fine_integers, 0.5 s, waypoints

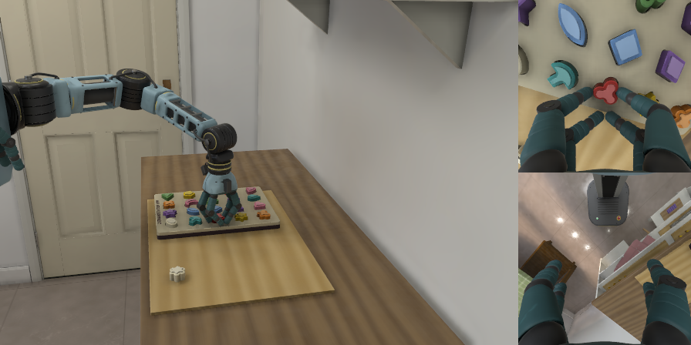R 283 -37 1220, 0 0 -100, 0 100 0, 112, tips 19 -66 131, 19 66 131, -19 66 131, -19 -66 131. L 417 490 945, 0 0 -100, 47 88 0, 31, tips 19 23 131, 19 -23 131, -19 -8 127, -19 9 127. Base. Camera 1051 -463 1513, -45 82 -36, 87 48 2
28270,-3748,122039,-7,-31393,27,11170,1858,-6584,13116,1857,6568,13122,-1857,6568,13122,-1857,-6568,13122,41748,48959,94459,7604,30463,-19,3051,1860,2331,13075,1857,-2340,13129,-1857,-830,12738,-1857,878,12742,0,0,0

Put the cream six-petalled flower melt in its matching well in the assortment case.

28296,-3768,122033,-6,-31402,13,11170,1858,-6583,13116,1857,6567,13123,-1857,6567,13123,-1857,-6567,13123,42425,45519,96335,7601,30458,-19,3279,1860,2563,13026,1857,-2586,13125,-1857,-2406,13097,-1857,2398,13098,66,-24,-2
